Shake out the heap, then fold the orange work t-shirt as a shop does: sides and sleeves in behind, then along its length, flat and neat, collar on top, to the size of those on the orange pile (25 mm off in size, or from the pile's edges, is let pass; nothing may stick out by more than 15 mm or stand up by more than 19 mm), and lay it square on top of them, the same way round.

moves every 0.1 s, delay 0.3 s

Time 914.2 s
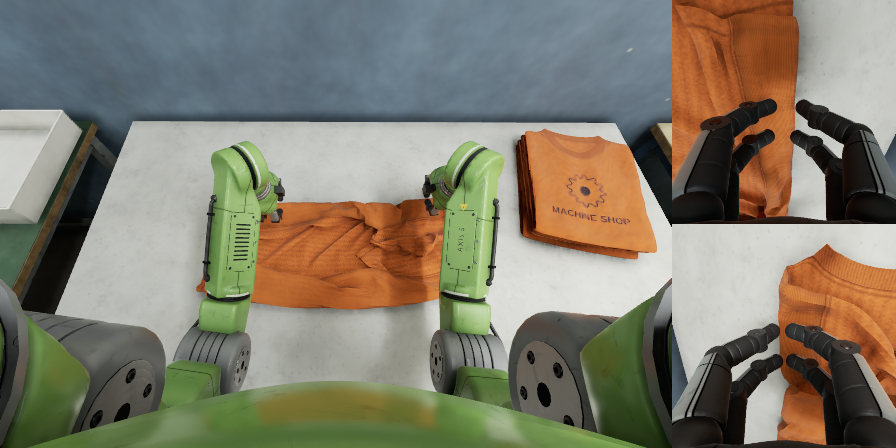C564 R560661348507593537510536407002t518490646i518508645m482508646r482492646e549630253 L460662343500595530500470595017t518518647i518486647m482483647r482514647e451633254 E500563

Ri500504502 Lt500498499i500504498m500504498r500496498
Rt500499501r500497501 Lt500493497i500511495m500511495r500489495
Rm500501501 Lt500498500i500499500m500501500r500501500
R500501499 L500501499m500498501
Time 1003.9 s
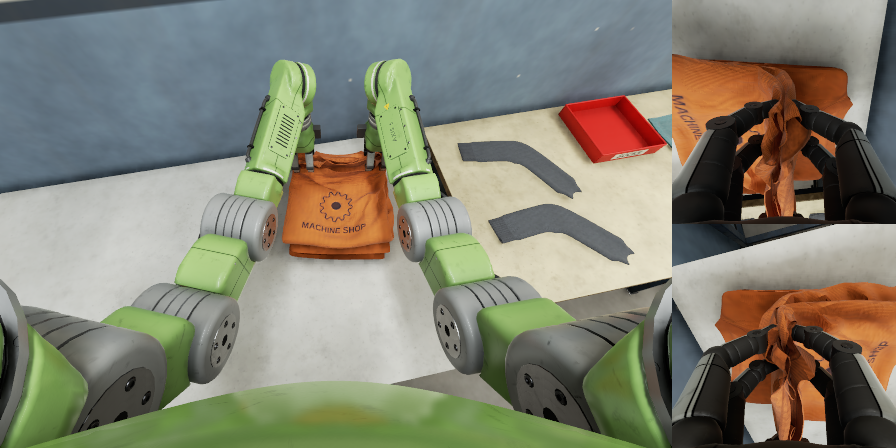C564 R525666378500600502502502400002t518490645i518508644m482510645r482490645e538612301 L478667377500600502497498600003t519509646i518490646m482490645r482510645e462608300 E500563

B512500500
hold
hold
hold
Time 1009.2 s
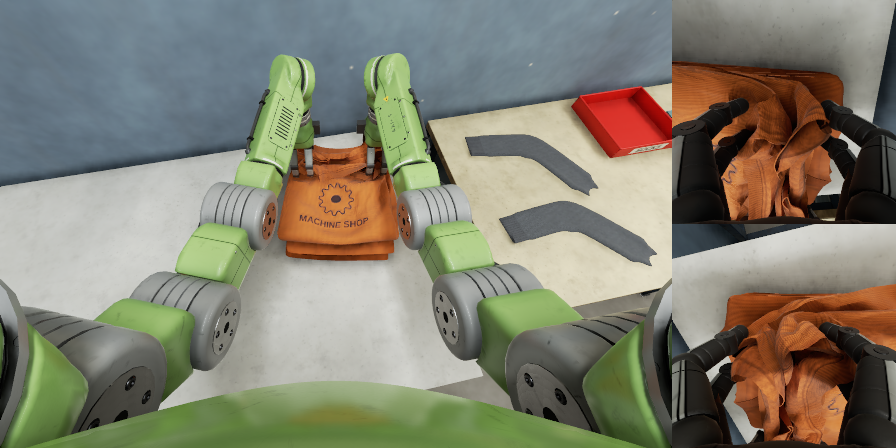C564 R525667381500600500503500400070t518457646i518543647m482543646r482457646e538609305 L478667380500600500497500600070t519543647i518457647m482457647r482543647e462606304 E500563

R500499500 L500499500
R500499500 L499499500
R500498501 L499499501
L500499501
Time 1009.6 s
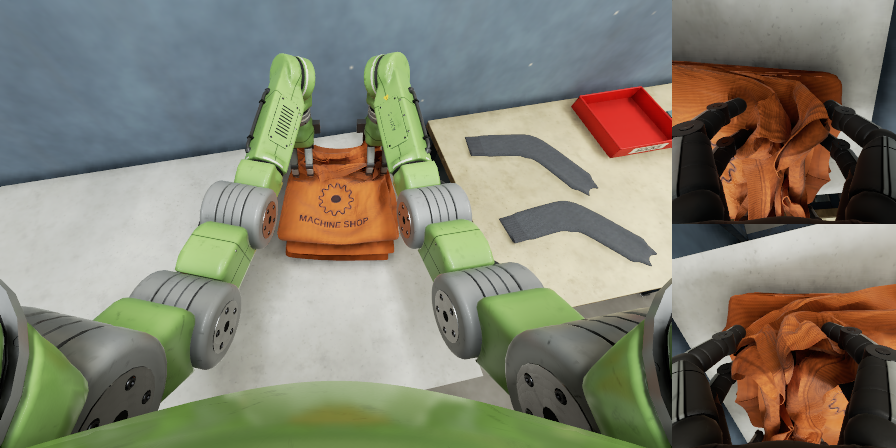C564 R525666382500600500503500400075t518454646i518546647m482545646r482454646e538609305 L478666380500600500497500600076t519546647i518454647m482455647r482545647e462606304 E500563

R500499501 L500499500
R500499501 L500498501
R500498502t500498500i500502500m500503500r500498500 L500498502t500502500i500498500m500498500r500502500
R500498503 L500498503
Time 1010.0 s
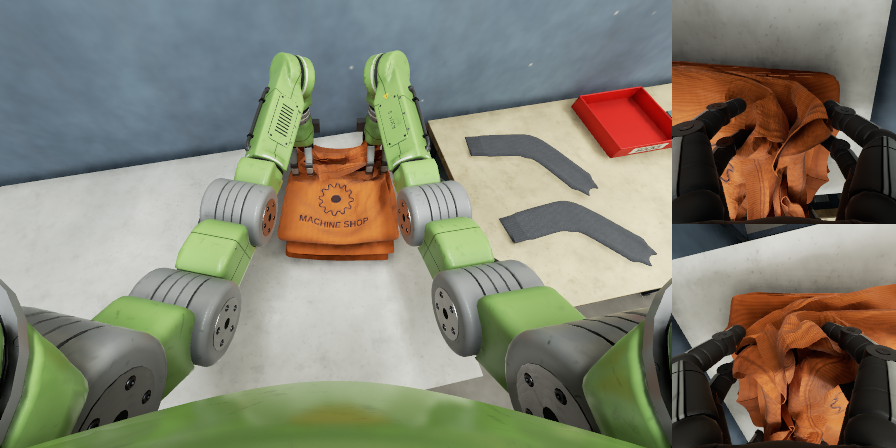C564 R525666382500600500503500400075t518454646i518546647m482545646r482454646e538608306 L477666381500600500496500600076t519546647i518454647m482454647r482546647e462605305 E500563

R500498504 L500498504m500498500r500502500
R500498505 L500498505
R500498506 L500498506
R500498506 L499499506
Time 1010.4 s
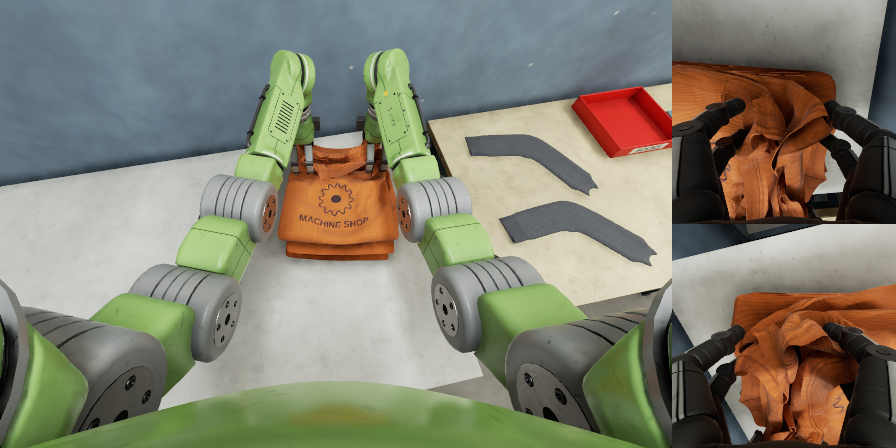C564 R525666384500600500503500400078t518453646i518547647m482547646r482453646e537607307 L478666382500600500497500600078t519547647i518453647m482453647r482547647e463604306 E500563

R500498506 L499498506
R500498506 L500498506
R500497506 L500497506
R501496505 L500496505
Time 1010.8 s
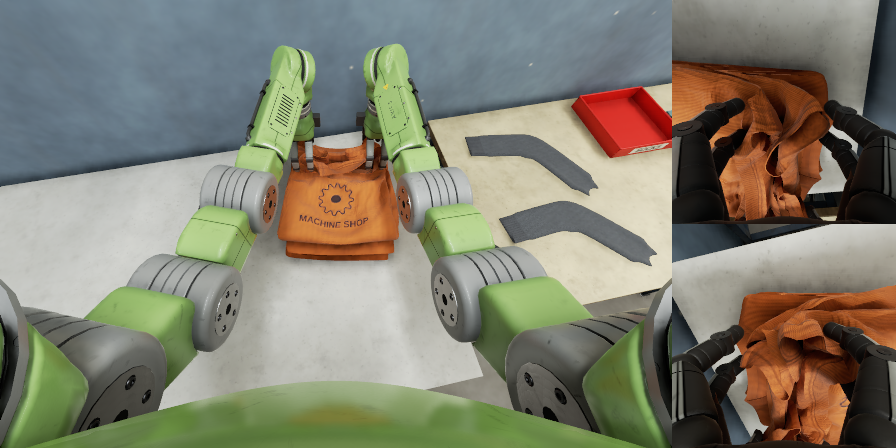C564 R525666387500600500503500400079t518452646i518547647m482548646r482452646e537604310 L478666385500600500497500600079t519548647i518452647m482452647r482548647e463601309 E500563

R501495504 L500495504501500501500
R500491503502500500500 L500491503502500501500
R500488501503500500500 L500488501503500500500
R500485499504500500500 L500485499503500500500
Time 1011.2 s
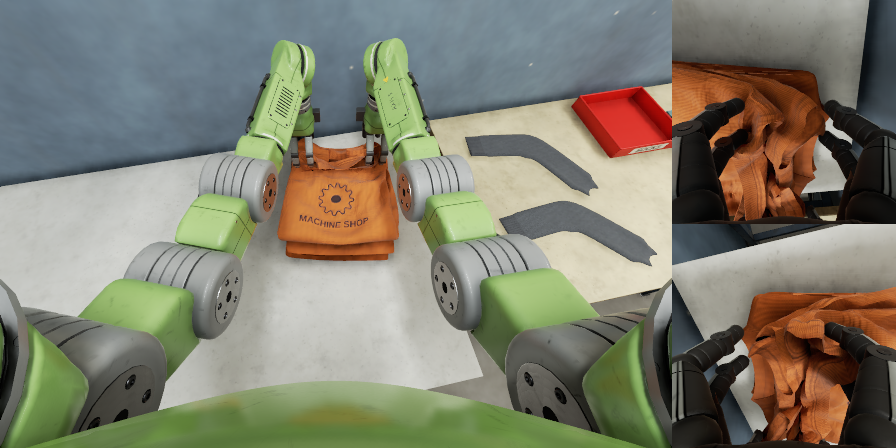C564 R525665390500600500503500400079t518452646i518547647m482548646r482452646e537600313 L477665388500600499497501600079t519548647i518452647m482452647r482548647e463598312 E500563

R500483498503500500500 L499484498503500500500
R500482498503500501500 L500482498503501500500
R500482497503500501500 L500482497504500500500
R500482495504500500500 L500481495504500500500
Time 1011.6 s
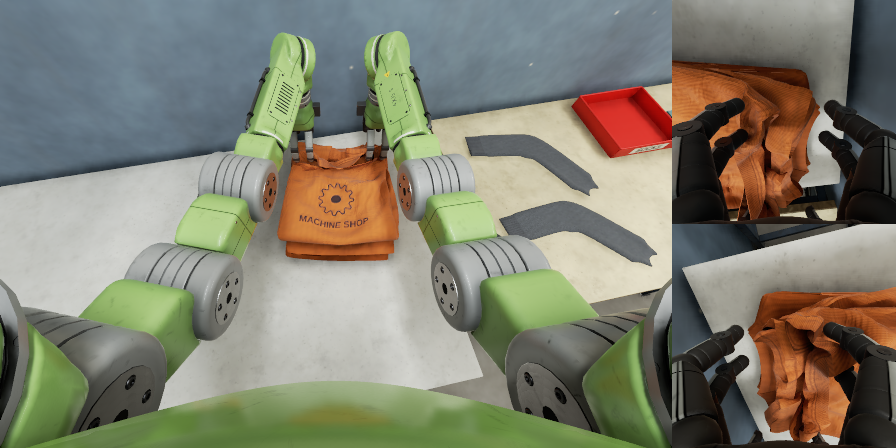C564 R525661391500600503503503400079t518452646i518547647m482548646r482452646e537600312 L478661390499600503496497600079t519548647i518452647m482452647r482548647e463598311 E500563

R500480493505500500500 L500480493504500500500
R500479492505500500500 L500479492504500500500
R500480491504500500500 L500481492504500500500
R500487494 L500487494503500500500
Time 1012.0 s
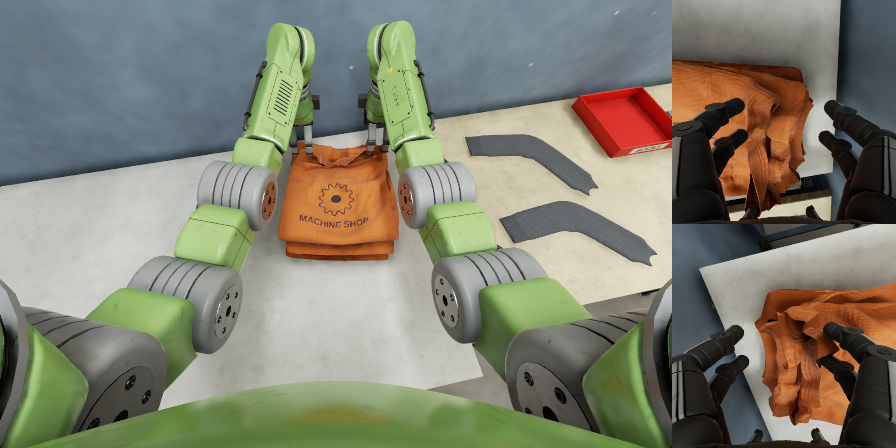C564 R525654391499600508503508400079t518452646i518547647m482548646r482452646e537602310 L478654389500600508497492600079t519548647i518452647m482452647r482548647e463599308 E500563

hold
hold
hold
hold
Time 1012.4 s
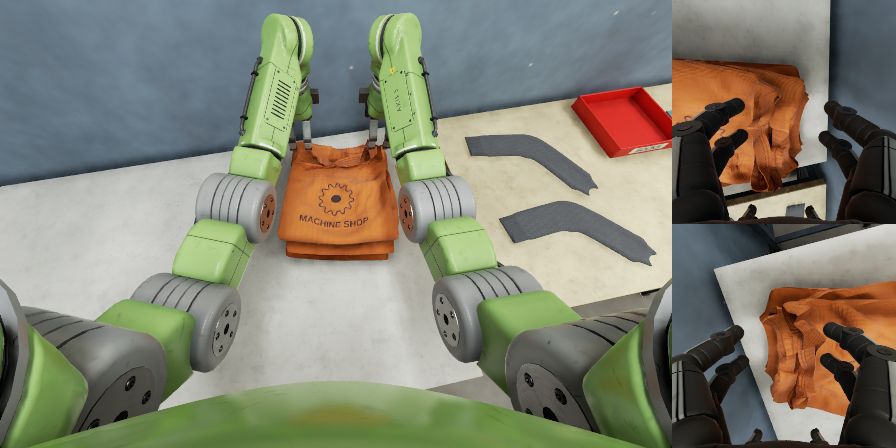C564 R525646389499599514503514401079t518452646i518547647m482548646r482452646e538604306 L478646387500599514497486599079t519548647i518452647m482452647r482548647e463601304 E500563

hold
R500498497
L499498498
hold
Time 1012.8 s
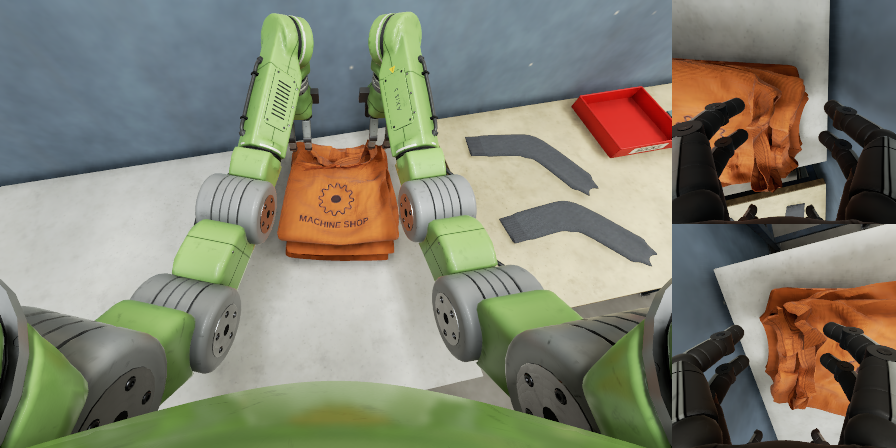C564 R525647389499599514503514401079t518452646i518547647m482548646r482452646e538604306 L478647387500599514497486599079t519548647i518452647m482452647r482548647e463601304 E500563

R500499499
hold
hold
hold
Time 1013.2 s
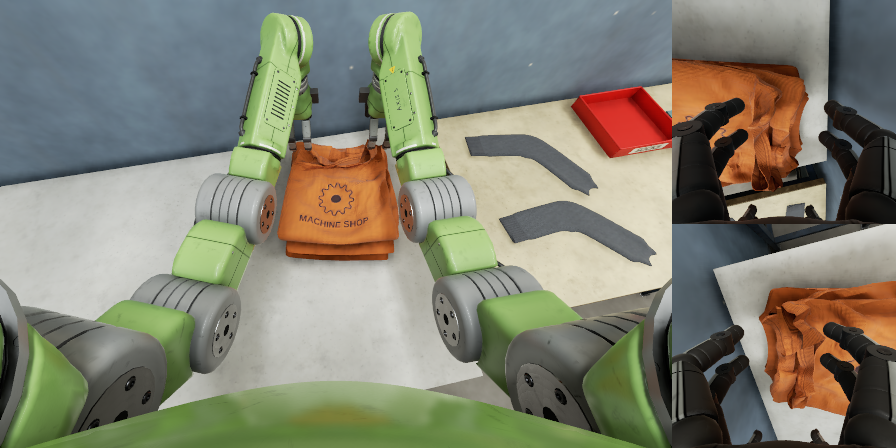C564 R525646389499599514503514401079t518452646i518547647m482548646r482452646e538604306 L477646387500599514497486599079t519548647i518452647m482452647r482548647e463601304 E500563

hold
R499505494499500500500 L502506495498501500500t500497500i500503500m500503500r500497500
R498511490497500500500 L503513492497501500500t500493500i500508500m500509500r500492500
R497514488496501499500 L503517490496501500500t500498500i500501500m500502500r500499500
R497513488496501499500 L503516490496501500500t500495499i500507499m500508499r500492499
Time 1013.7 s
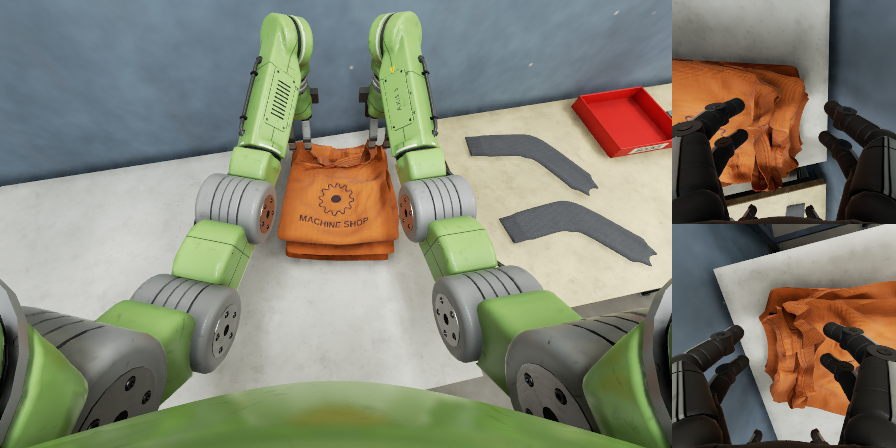C564 R525646388499599514503514401079t518452646i518547647m482548646r482452646e538604306 L477646387500599514497486599079t519548647i518452647m482452647r482548647e463601304 E500563

R496514488496501500500 L504516491496501500500t500502500i500498500m500498500r500502500
R496515488496501500500 L504516491496501500500i500498500r500502500
R498514492497501500500 L502514494i500497500
R500514496 L500513497499500500500
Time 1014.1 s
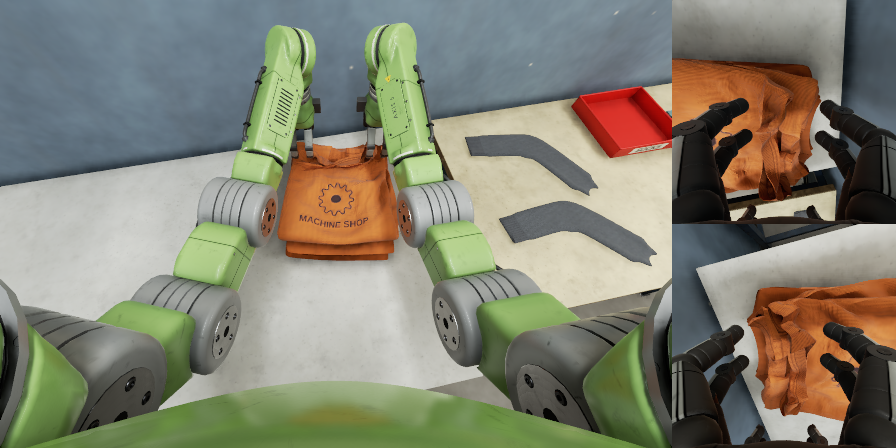C564 R524652384500600509502509400079t518452646i518547647m482548646r482452646e537606304 L479653384500600509498491600070t519543647i518457647m482458647r482543647e463603303 E500563

R500514499 L500513498
R500514499 L500512499
R500514499 L500512499
R500514498 L499512499
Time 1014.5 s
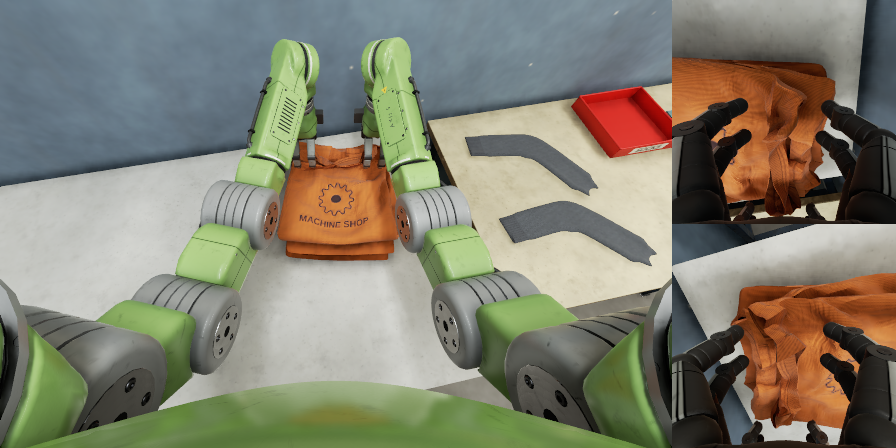C564 R523658381500600504501504400079t518452646i518547647m482548646r482452646e537608303 L480659381500600505499495600073t519545647i518456647m482456647r482544647e463604303 E500563

R500514499 L499513498
R500513499t500503500i500497500m500497500r500503500 L499512498t500497500i500502500m500502500r500498500
R500507500t500506500i500493500m500493500r500507500 L500507499i500505500m500505500r500495500
R500502501t500514500i500482499m500481499r500519499 L500501501t500487499i500519498m500519498r500481498
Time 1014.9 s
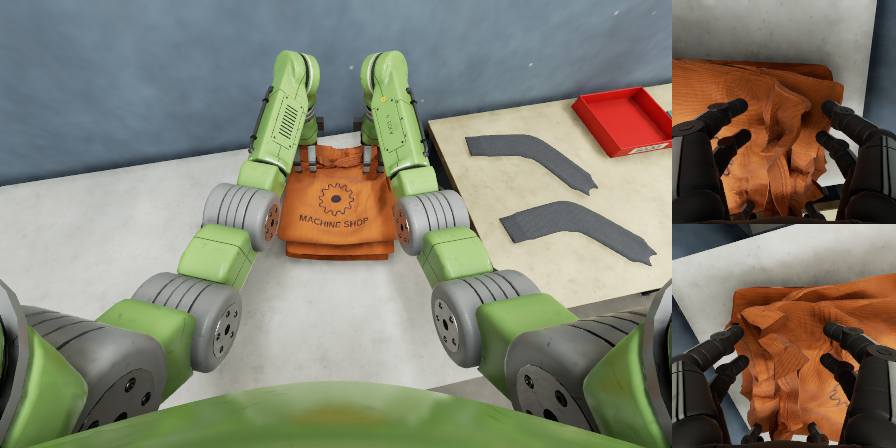C564 R523664381500600504501504400079t518452646i518547647m482548646r482452646e537611303 L480665382500600504499496600073t519545647i518456647m482456647r482544647e463606303 E500563

R500499502t500525496i500465493m500465493r500535493 L500499502t500473494i500537490m500537490r500462490
R500499502t500531492i500459487m500459487r500541487 L500499502t500466489i500545482m500545482r500455482
R500498502t500523494i500473491m500473491r500527491 L500499502t500475493i500530489m500530489r500470489
R500499501t500510498i500490498m500490498r500510498 L500499501t500490498i500511498m500511498r500489498
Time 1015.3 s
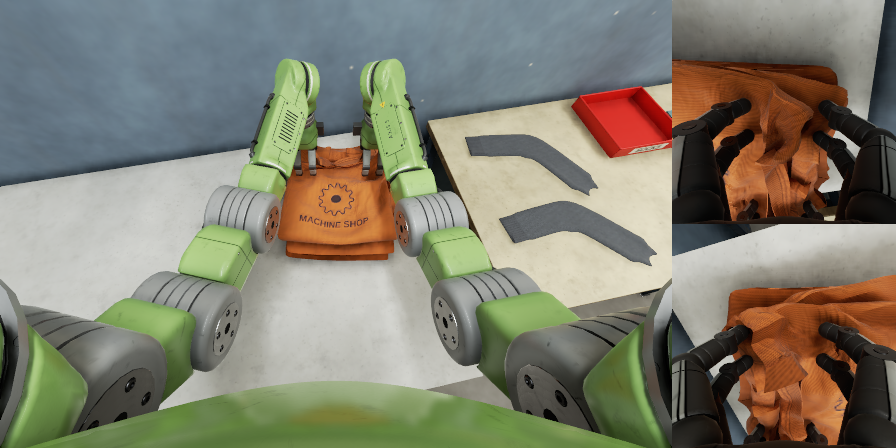C564 R523668382500600504501504400064t518460646i518539646m482540646r482460646e537611303 L480668382500600504499496600061t519539647i518463646m482463647r482537646e463607303 E500563

R500499502t500498503i500505504m500502503r500498503 L500499501t500499502i500500503m500503502r500497502
R500499502t500493504i500512506m500509505r500491505 L500498502t500506503i500490505m500493504r500507504
R501498502t500483505i500523507m500521506r500479506 L500498502t500516504i500477507m500479505r500521505
R501499501t500492503i500513505m500512505r500487505 L500499501t500508504i500484506m500486505r500514505
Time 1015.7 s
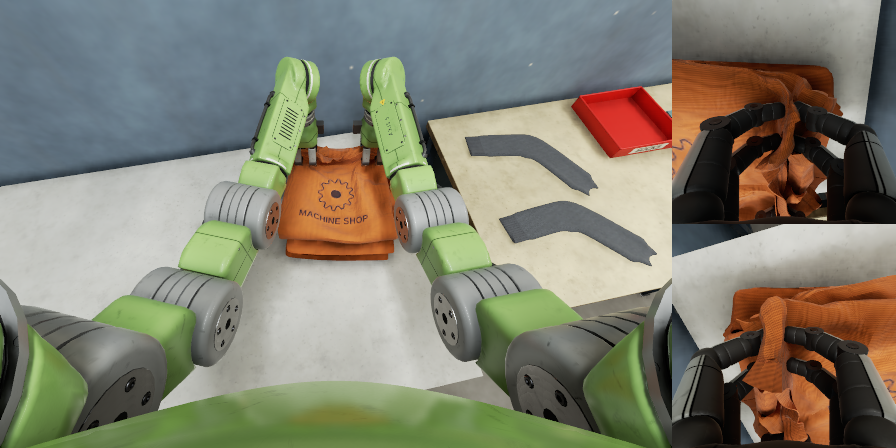C564 R523668383500600505501505400003t518487641i518506638m482509639r482491639e537610304 L480668383500600504499496600003t519513641i518494639m482491640r482508640e463606304 E500563

R500499502t500492501i500512502m500511502r500488502 L500499501t500508502i500487503m500487503r500513503
R499499502t501499500i500503500m500502500r500498500 L500499502500500500500t500501500i500496501m500497501r500504501
R500498502m500501500r500499500 L499499502r500502500
R500499501i500499500m500498500r500501500 L499499501
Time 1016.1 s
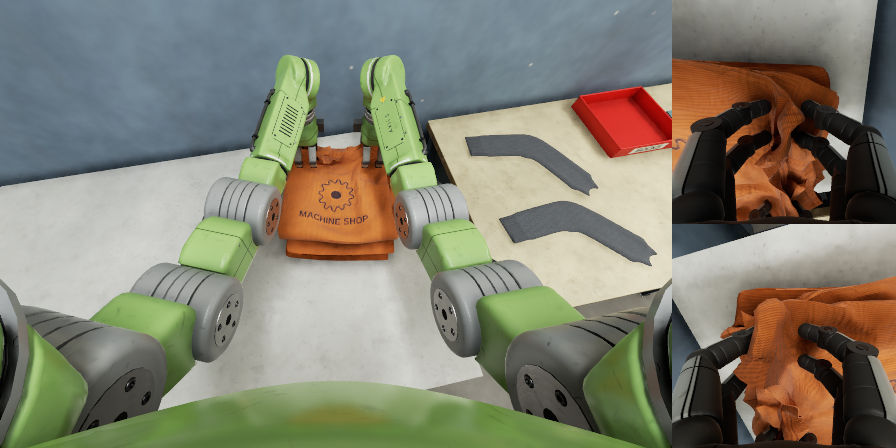C564 R523668385500600505501505400034t518474646i518524646m482524646r482476646e537609305 L480668384500600504499496600033t519525646i518477646m482477646r482523646e464605305 E500563

Rt500504499i500493499m500493499r500506499
Rt500508498i500488497m500488497r500512497
hold
R500499499t500504500i500495499m500495499r500505499
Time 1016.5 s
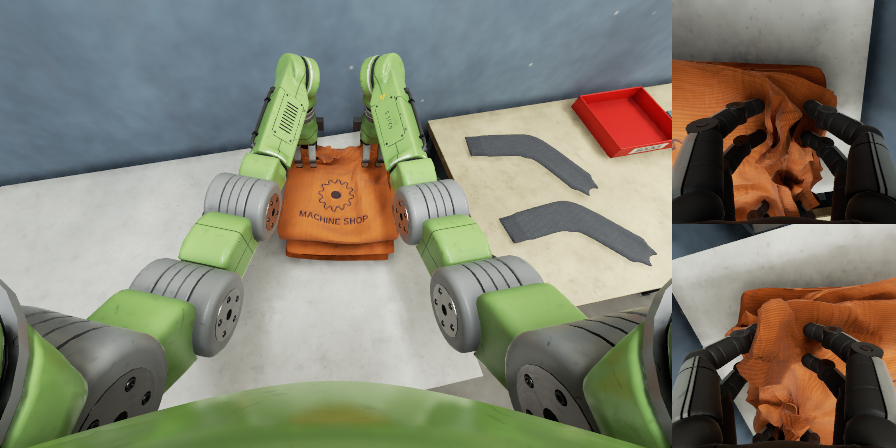C564 R523668386500600504501504400038t519473646i518527646m482526647r482473646e537608307 L480668386500600504499496600038t519526646i518473647m482473647r482527647e464604307 E500563

Ri500500501m500500501r500500501
Rt500500501
Ri500501501m500501501r500499501
Ri500501501m500501501r500499501
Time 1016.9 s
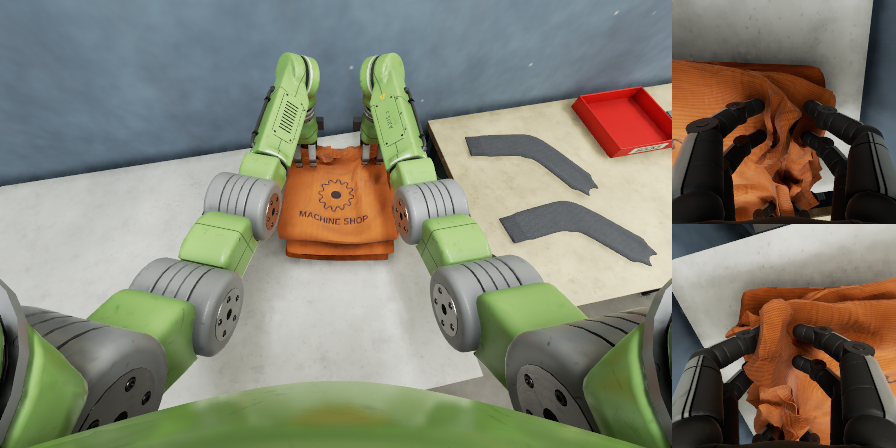C564 R523668386500600505501505400020t519480645i518516644m482516644r482484644e537608307 L480668386500600504499496600038t519526646i518473647m482473647r482527647e464604307 E500563

Rm500501501 L500496498t500501500m500499500
Ri500501501r500499501 L500491498
Rm500501500 L500487498t500501500i500499500r500501500
L500485498
L500485498501500500500t500501500m500499500r500502500
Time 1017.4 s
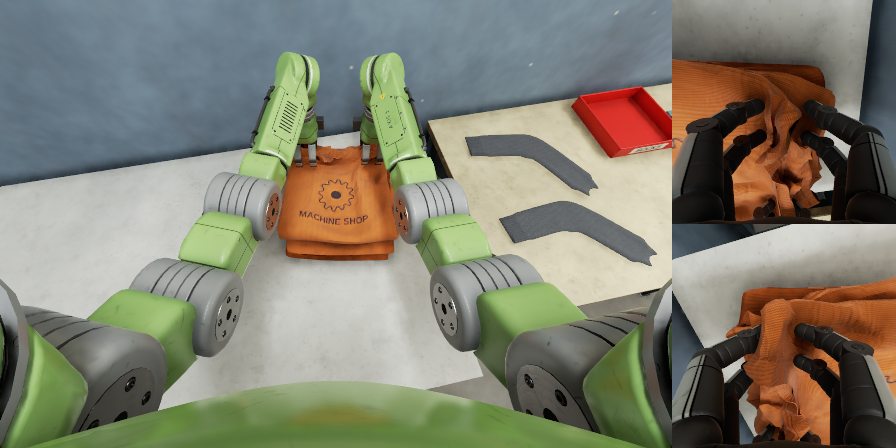C564 R523668386500600505501505400022t519480646i518518646m482518646r482481646e537608307 L480667386500600504499496600038t519527646i518473647m482473647r482527647e464604307 E500563

L500486498
L500489498t500498500i500504499m500504499r500496499
L500493500t500494499i500510498m500510498r500490498
Rt500499501 L500498501t500497500i500503500m500503500r500496500
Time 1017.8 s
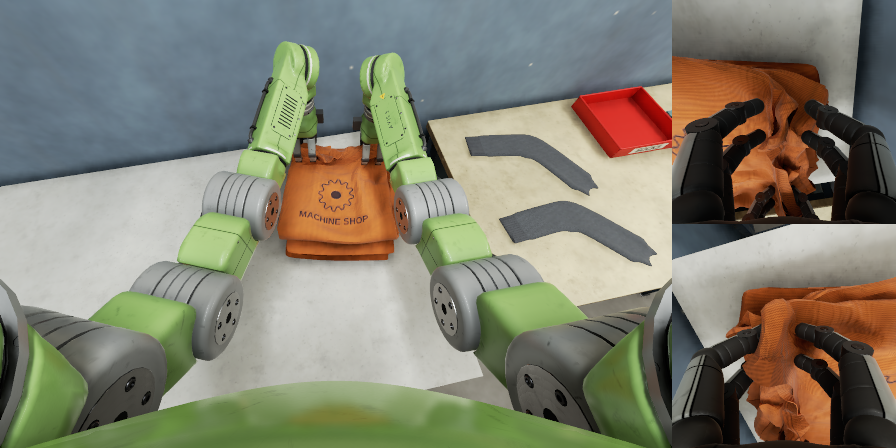C564 R523668386500600505501505400023t519480646i518519646m482518646r482481646e537608307 L480661385500600505499495600040t519528646i518472647m482472647r482528647e464603306 E500563

L500499502t500493499i500510498m500509498r500491498
L499499502t500499501i500500501m500500501r500500501
Rt500501500 L499499501t500497499i500505499m500505499r500495499
L500499501t500491497i500513496m500513496r500487496
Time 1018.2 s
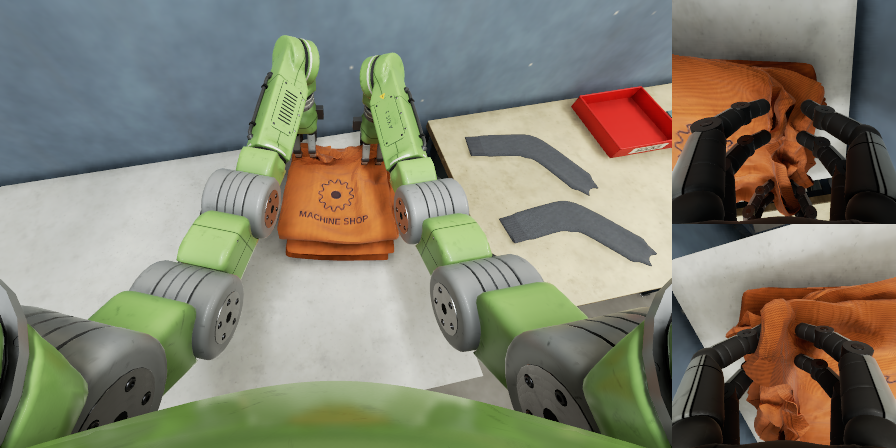C564 R523668386500600505501505400023t519480646i518519646m482519646r482481646e537608307 L480659386500600505499495600030t519524646i518478646m482478646r482522646e464602307 E500563

L500499501t500499500i500501500m500501500r500499500
L500501500t500495499i500507498m500507498r500494498
L500506499t500504502i500492503m500493503r500507503
L500510499m500494502
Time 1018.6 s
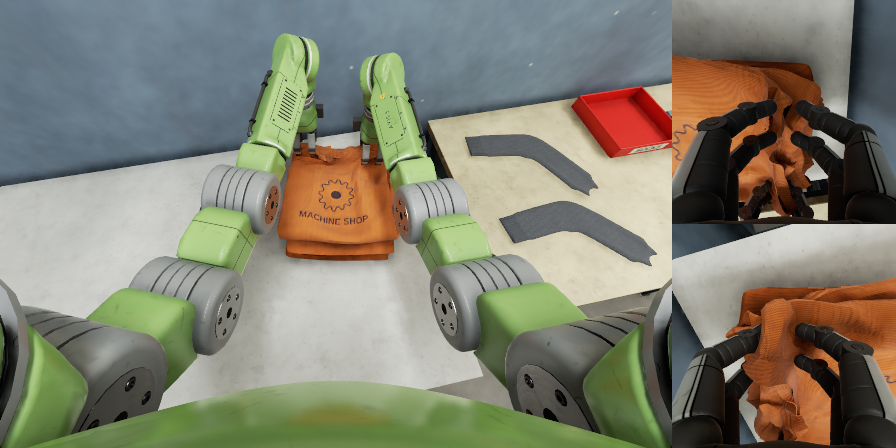C564 R523668386500600505501505400023t519480647i518519646m482519646r482481646e537608307 L480659387500600505499495600012t519516644i518488644m482488644r482513644e464601308 E500563

L500511498i500493502m500493502
L499511498
L499511498
L500508499t500499500i500502500m500502500r500498500
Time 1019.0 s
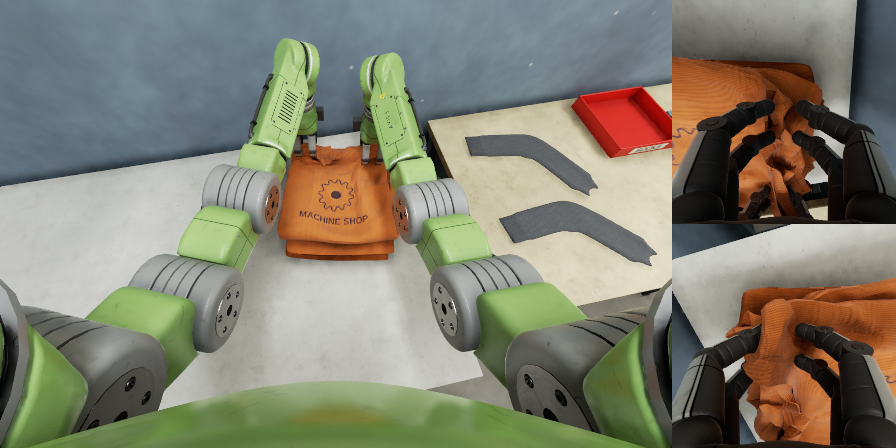C564 R523668386500600505501505400023t519480647i518519646m482519646r482481646e537608307 L480662388500600505499495600021t519519646i518482646m482482646r482518646e464601308 E500563

L500504499501500500500t500494498i500510497m500510497r500490497
L500502499t500496500i500504500m500503500r500497500
L500500500502500500500t500492497i500511496m500510496r500489496
Lt500482492i500525488m500525488r500475488
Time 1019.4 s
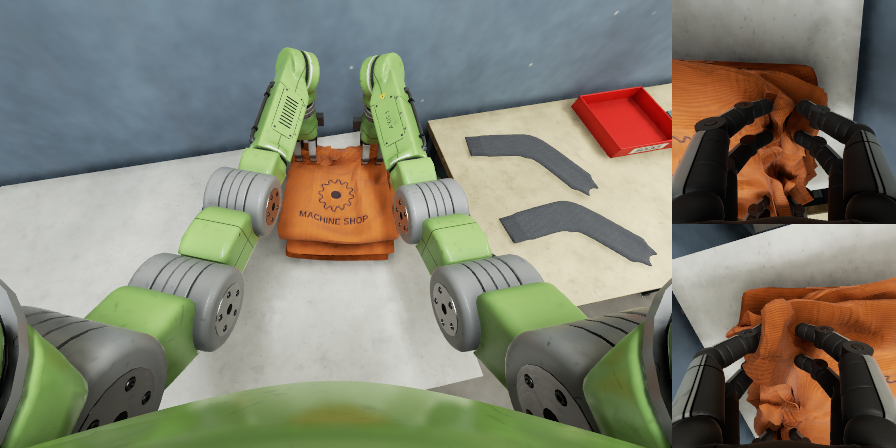C564 R523668386500600505501505400023t519480647i518519646m482519646r482481646e537608307 L480667388500600505499495600021t519519646i518482646m482482646r482518646e464603308 E500563

L500500500t500473485i500537476m500537476r500463476
L500500500501500500500t500480490i500527483m500527484r500473484
Lt500484492i500523487m500521488r500478488
Lt500487494i500519490m500517492r500483491
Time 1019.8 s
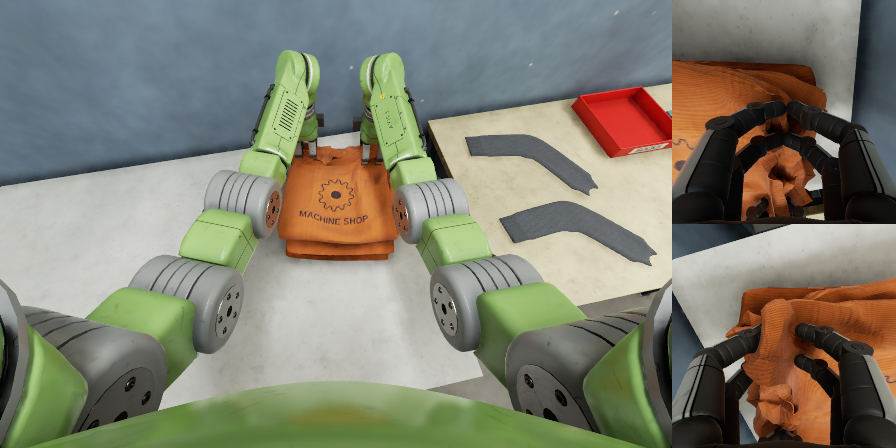C564 R523668386500600505501505400023t519480647i518519646m482519646r482481646e537608307 L480667388500600507499493600000t519509643i518494642m482495642r482505642e464604308 E500563

Lt500490496i500515493m500513494r500486494
Lt500493497i500511495m500510496r500490496
L499497498t500494498i500510496m500509497r500491497
L499493498t500498500i500503499m500502500r500498499
L499490498t500504502i500495502m500494502r500506502
L498489498t500506502i500492503m500492503r500509503
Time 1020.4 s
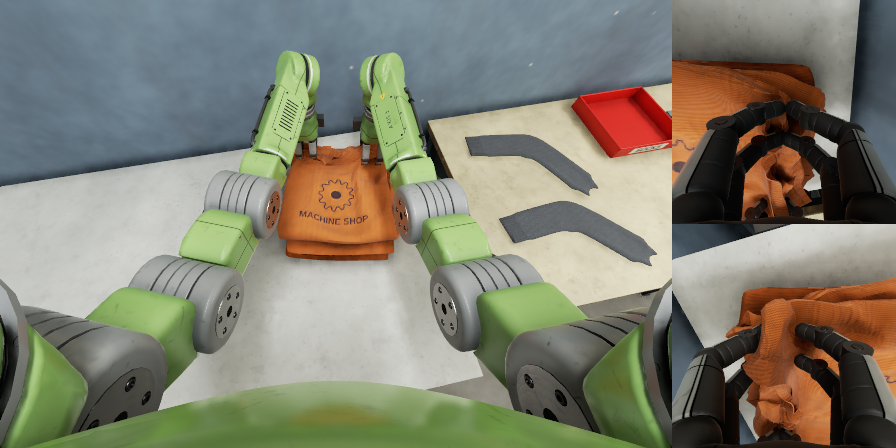C564 R523668386500600505501505400023t519480647i518519646m482519646r482481646e537608307 L480667388500600508499492600000t519509644i518493643m482494643r482505643e464604308 E500563

L498490498499500500500t500508502i500489503m500490503r500510503
L499493498m500493501r500507501
L500496498t500505500i500494500m500494500r500506500
L500497497r500504500
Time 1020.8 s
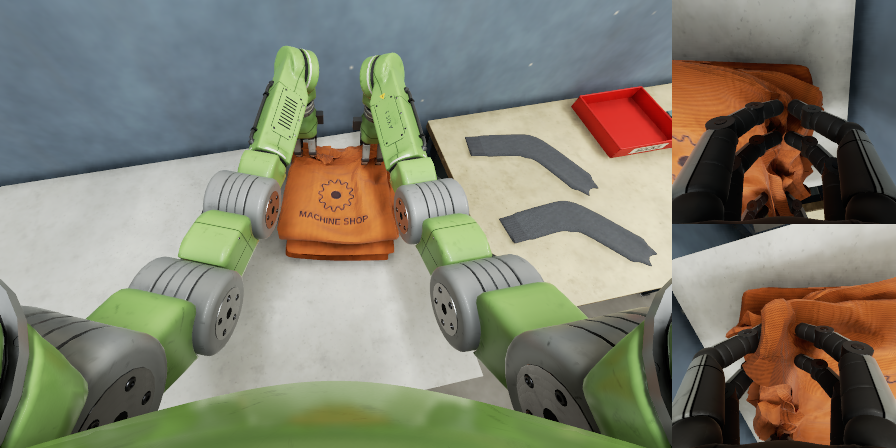C564 R523668386500600505501505400023t519480647i518519646m482519646r482481646e537608307 L479664388500600508499492600006t519512646i518490645m482489645r482510645e464603307 E500563

L500496497t500504500i500496500m500496500r500505500
L500496497m500496500r500504500
L500496497t500505500i500495500m500495500r500505500
L500496497
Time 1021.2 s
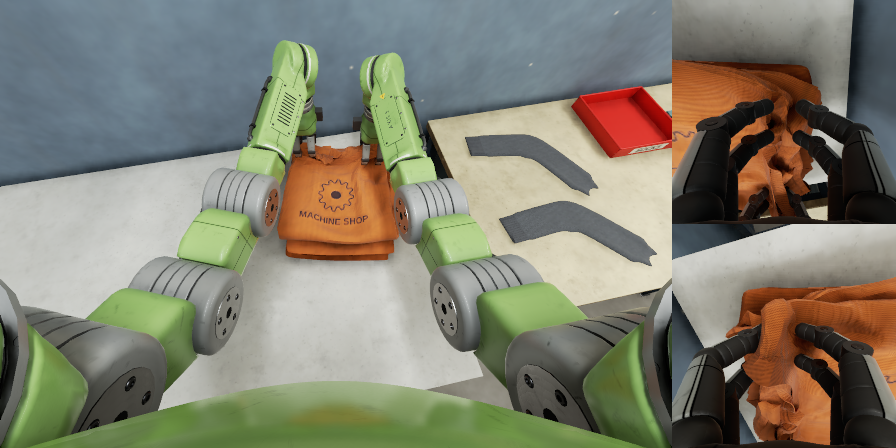C564 R523668386500600505501505400023t519480647i518519646m482519646r482481646e537608307 L479662388500600507499493600022t519519647i518481646m482481646r482518647e463602307 E500563

L500496497t500504500i500495500m500496500r500504500
L500497497t500503500i500496500m500496500r500504500
L500497497t500504500i500495500m500495500r500505500
L500496497
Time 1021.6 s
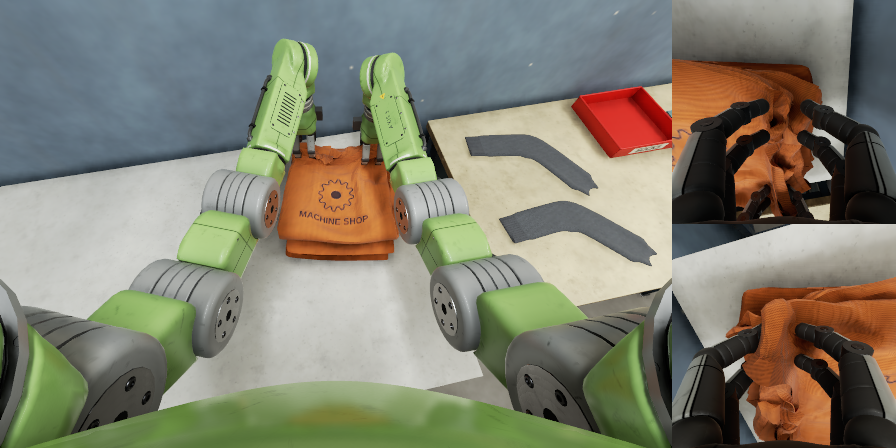C564 R523668386500600505501505400023t519480647i518519646m482519646r482481646e537608307 L479661387500600507499493600031t519524647i518477646m482476646r482523647e463603307 E500563

Lt500502500
hold
hold
L499500500t500497500i500503500m500503500r500497500
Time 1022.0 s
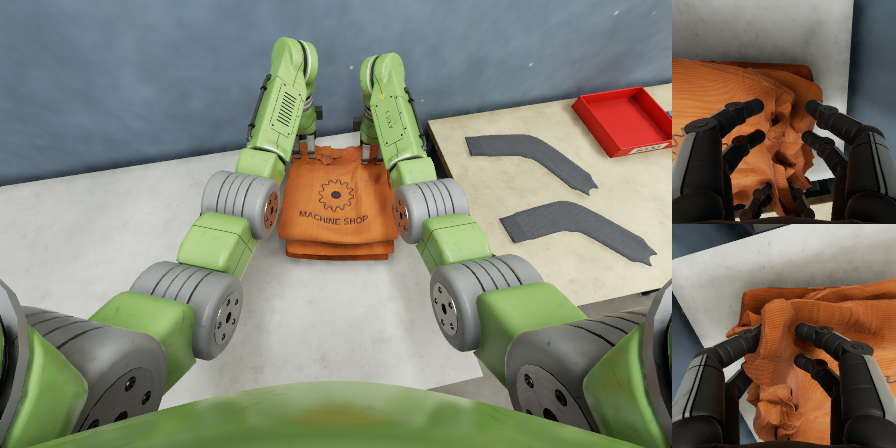C564 R523668386500600505501505400023t519480647i518519646m482519646r482481646e537608307 L479660387500600507499493600041t519528647i518471647m482471647r482528647e463603306 E500563

L498501502499500500500t500495500i500505500m500505500r500495500
L498501502t500495500i500505500r500495500
L498501502t500495500i500505500m500505500r500495500
L498502502499500500500t500496499i500505499m500505499r500495499
L498503502t500489496i500515495m500515495r500485495
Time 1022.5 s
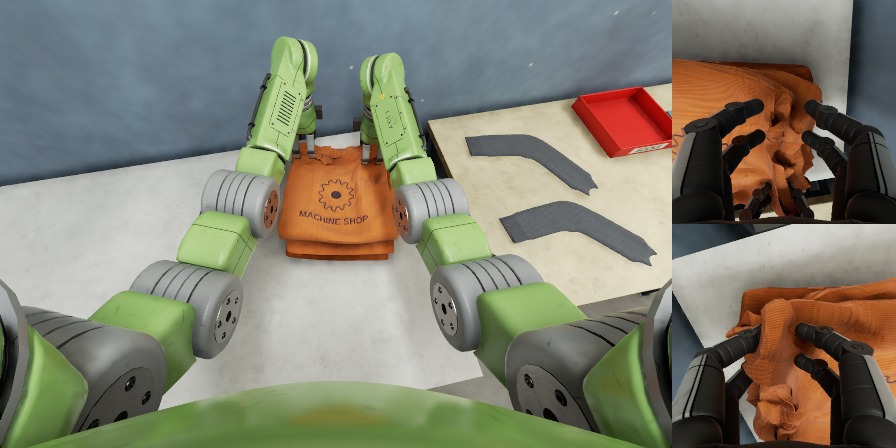C564 R523668386500600505501505400023t519480647i518519646m482519646r482481646e537608307 L479660387500600506499494600037t519526647i518473647m482473646r482527647e463602307 E500563

L499504501t500498500i500502500m500502500r500497500
L499508499t500503502i500497502m500497502r500503502
L500508499t500505502
L500509498i500497501m500497501r500504501
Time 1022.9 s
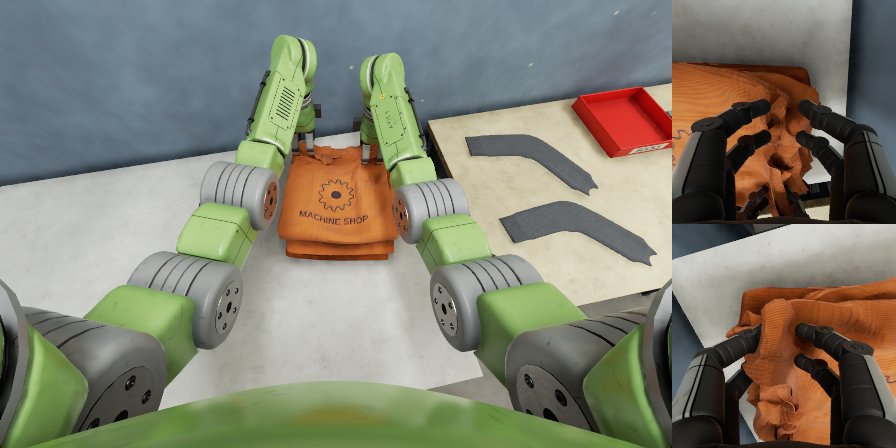C564 R523668386500600505501505400023t519480647i518519646m482519646r482481646e537608307 L478661389500600505499495600021t519519645i518481645m482481645r482518645e463600309 E500563

L500509498
L500509498
L500509499
L500508498
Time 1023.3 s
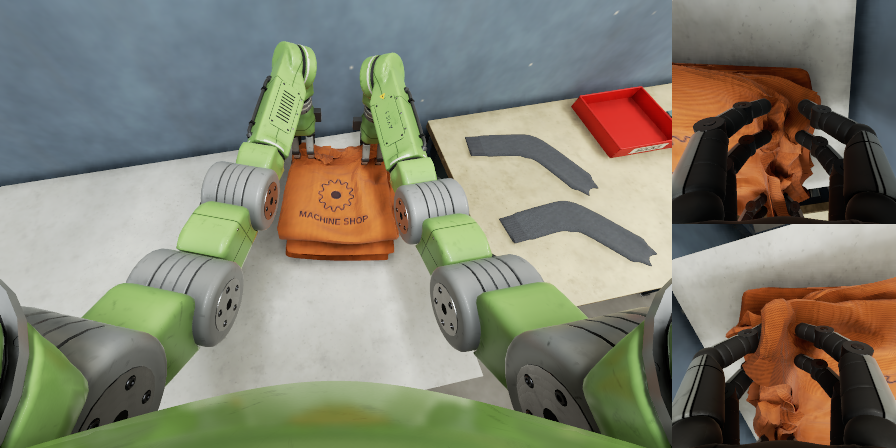C564 R523668386500600505501505400023t519480647i518519646m482519646r482481646e537608307 L478665389500600505499495600026t519521647i518479647m482479647r482521647e463601310 E500563

hold
L499501498
hold
hold
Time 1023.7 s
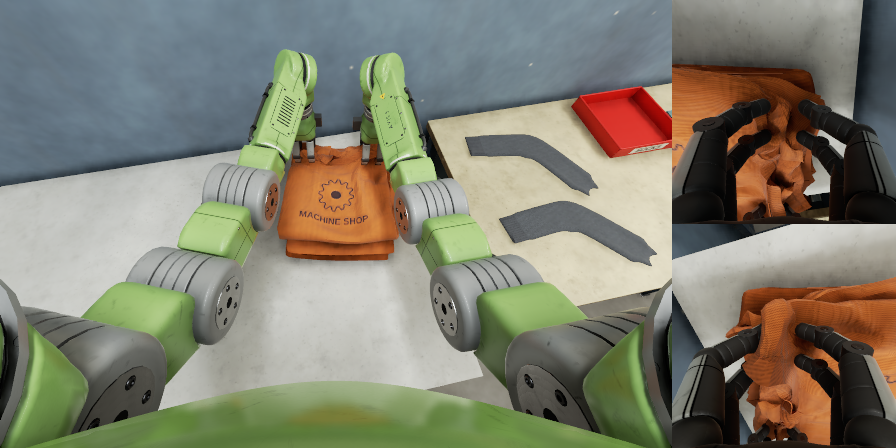C564 R523668386500600505501505400023t519480647i518519646m482519646r482481646e537608307 L478669389500600505499495600027t519521647i518479647m482479647r482522647e463602310 E500563

hold
L500501499
Rt500502500i500497500m500497500r500503500 L500502500t500497500i500503500m500503500r500496500
R500499499t500507498i500490497m500490497r500510497 Lt500495500i500505500m500505500r500494500
R500499500t500512495i500482493m500482493r500518493 L500500499i500505500m500505500
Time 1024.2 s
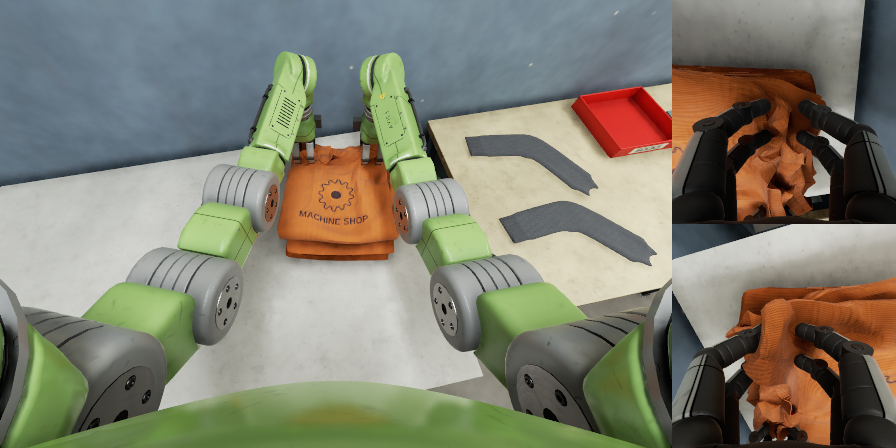C564 R523668386500600505501505400023t519480647i518519646m482519646r482481646e537608307 L478669389500600505499495600027t519521647i518479647m482479647r482522647e463603310 E500563

Rt500515494i500479491m500479491r500521491 L500500499t500495500i500505500m500505500r500494500
R500499500t500512495i500484493r500516493 Lt500495500i500505500m500505500r500494500
Rm500485494 Lt500495500i500505500m500505500r500494500
R500499500m500484493 L500499499t500495500i500506500m500505500r500494500
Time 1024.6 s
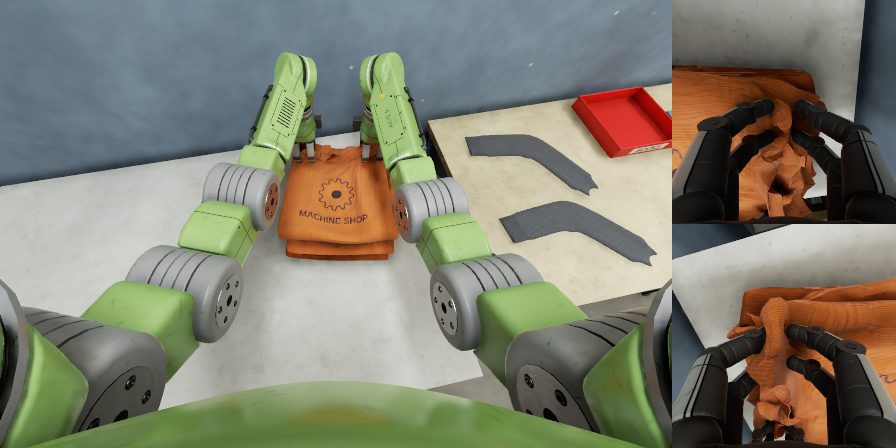C564 R523668387500600505501505400004t519488644i518508643m482509643r482491643e537608307 L478670389500600505499495600018t519517647i518483647m482483647r482517647e463602310 E500563

R501499500i500485493r500515493 L500499500t500495500i500506500m500506500r500494500
Rt500511496 Lt500495500i500506499m500506499r500493499
R500499500 Lt500495500i500506499m500507499r500493499
Rm500484493r500516493 Lt500495500i500506500m500507499r500492499
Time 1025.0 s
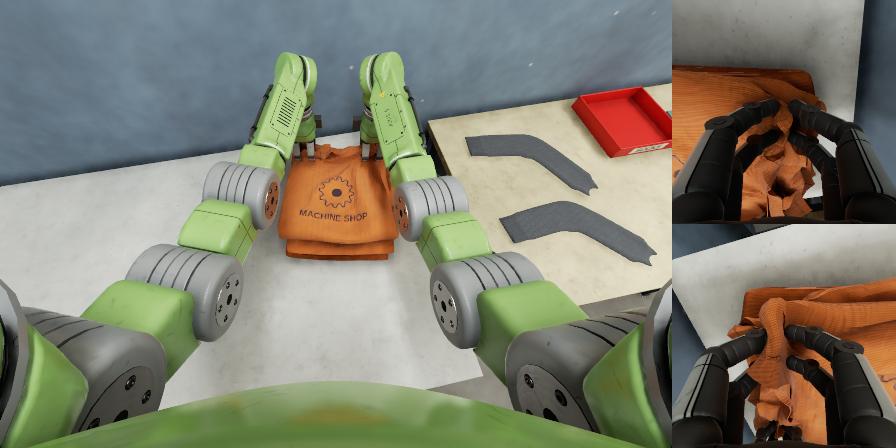C564 R523668387500600505501505400003t519489644i518508643m482509644r482491644e537607308 L478670390500600505499495600005t519510647i518489647m482488647r482510647e463602310 E500563

Ri500484493m500483493 Lt500495500m500507499r500492499
Rt500511495m500483492r500517492 Lt500495499i500507499m500503498r500496498
Rt500512495 Lt500494497i500509496m500510496r500489495
Ri500483492m500482492 Lt500488494i500518491m500520491r500480490
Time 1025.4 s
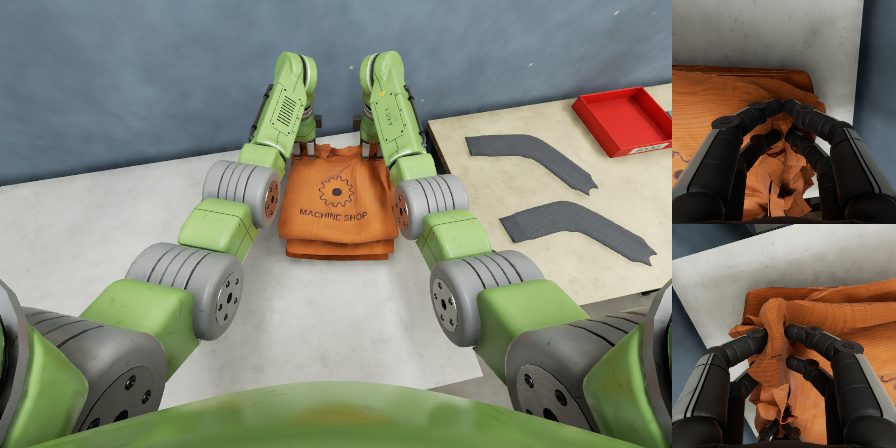C564 R523668387500600505501505400003t519490645i518508644m482509644r482491644e536607308 L478670390500600505499495600000t519505647i518492648m482490648r482508649e463602311 E500563

Lt500483490i500526485m500528486r500473485
Rr500518492 Lt500482490i500527484m500529485r500471484
Rt500513494m500482491
Ri500482492 Li500527485
hold
hold
Ri500482491m500481491r500519491
hold
hold
hold
Rm500481490
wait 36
L500498497t499483491i500526485m500528485r500472484
L500497496t499488493i500521489m500523489r500478488
L501496495t500500498i500506496m500508495r500494495
L501497495t500502500i500501499m500504498r500499498
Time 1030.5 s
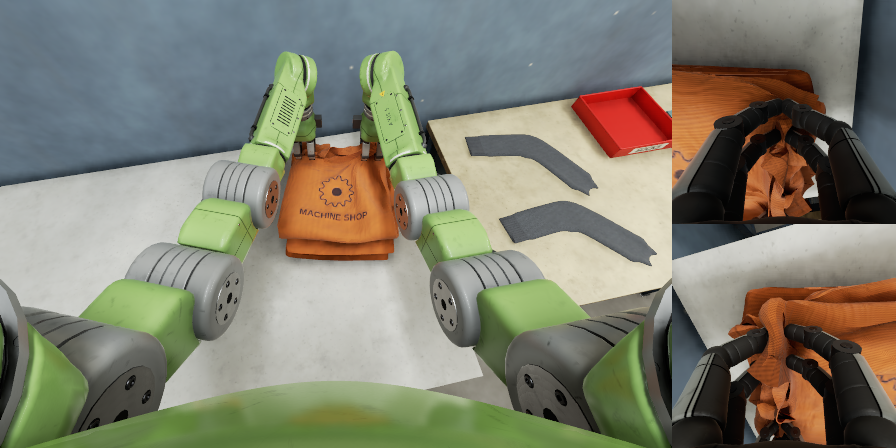C564 R523668387500600505501505400002t519489645i518508644m482508645r482491645e537607308 L478670390500600505499495600000t519503647i518493648m482490648r482507648e463602311 E500563

L501496495501500500500t500507500i500494499m500497498r500505498
L500496495t500503500i500498499m500500499r500502499
L500495496t500507500i500494500m500494499r500507499
L501494497t500503500i500497500m500498500r500503500
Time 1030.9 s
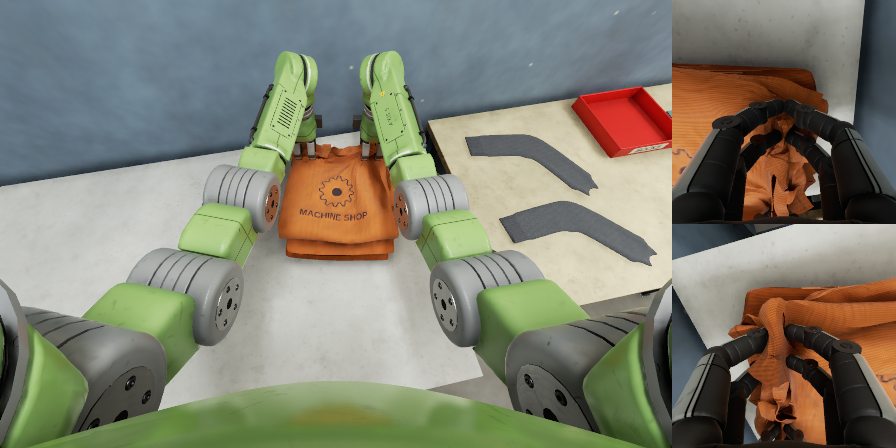C564 R523668387500600505501505400002t519489645i518508644m482508645r482491645e537607308 L479669389500600505499495600000t519506647i518493647m482491647r482509647e463603309 E500563

L501494497499500500500t500507500i500492500m500493500r500507500
L501494497498500501500t500503500i500497500m500497501r500502501
L500493498t500507500i500492500m500493500r500506500
L501494497499500500500t500502500i500497500m500497500r500502500
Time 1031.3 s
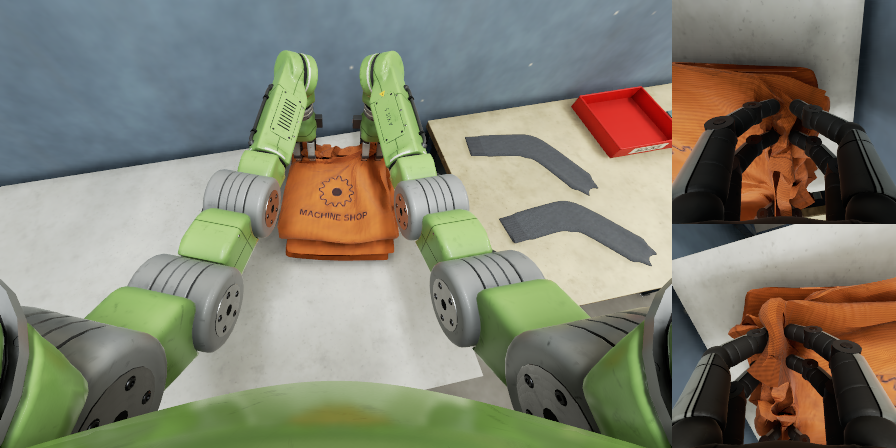C564 R523668387500600505501505400002t519489645i518508644m482508645r482491645e537607308 L479667387500600505499495600009t519513647i518488647m482487646r482514646e463604308 E500563

L501494497t500507500i500493500m500493500r500507500
L500494497499500500500t500502500i500497500m500497500r500503500
L500494497498500500500t500507500i500493500m500493500r500507500
L500494497t500502500i500497500m500498500r500503500
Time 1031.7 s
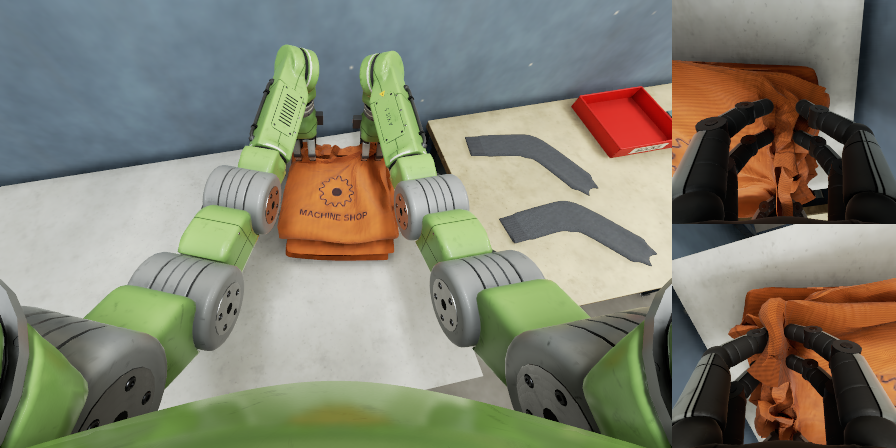C564 R523668387500600505501505400002t519489645i518508644m482508645r482491645e536607308 L479665387499600504499496600022t519519647i518481647m482481646r482519647e464602309 E500563

L501497497499500500500t500507500i500493500m500493500r500507500
L501500497499500500500t500502500i500498500m500498500r500502500
L500502497498500500500t500507500i500493500m500493500r500507500
L500503497t500502500i500498500m500497500r500502500
